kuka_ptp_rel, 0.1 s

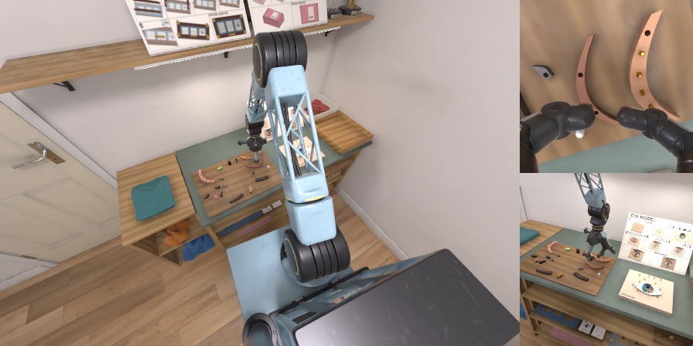R joints 6 46 1 104 -2 32 13, 704 -65 65, -3 -1 -100, 95 -30 -3, 21, tips 0 -23 158, 30 124 157, 0 21 160, -30 123 158. Torso joints 522. Camera 9 177 904, 55 -21 -81, -36 -93 0

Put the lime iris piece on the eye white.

PTP_REL {A1 -1.86, A2 0.16, A3 0.61, A4 -0.33, A5 -0.55, A6 -0.18, A7 -0.07}
GRIP(21.7)
